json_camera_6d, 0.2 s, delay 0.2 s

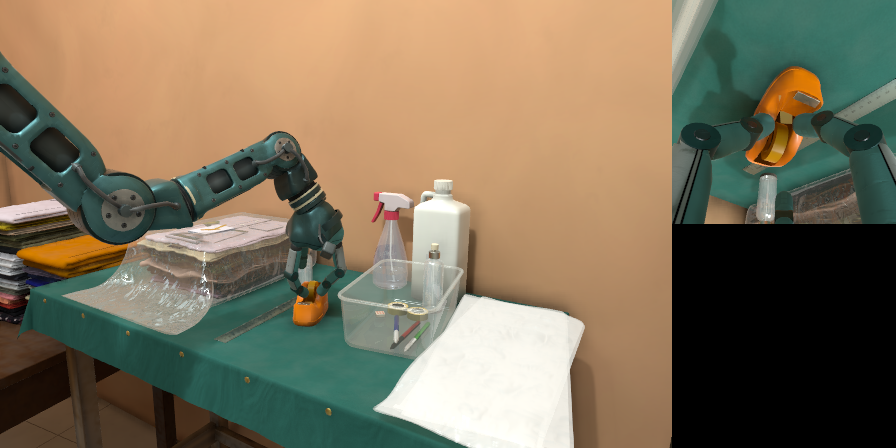R -44 110 878, -7 90 43, -96 -17 20, 63, tips 0 -18 153, 15 9 152, -72 42 152. Camera 351, 0 -98 -21
{"arm": {"position": [-0.044, 0.110, 0.878], "rotation": [-0.254, 0.397, -0.882, -0.965, -0.167, 0.202], "gripper": 0.063, "thumb": [0.000, -0.018, 0.153], "index": [0.015, 0.009, 0.152], "middle": [-0.072, 0.042, 0.152]}}

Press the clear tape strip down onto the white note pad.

{"arm": {"position": [-0.044, 0.122, 0.880], "rotation": [-0.247, 0.396, -0.884, -0.966, -0.167, 0.195], "gripper": 0.063, "thumb": [0.000, -0.018, 0.153], "index": [0.015, 0.009, 0.152], "middle": [-0.073, 0.042, 0.152]}}
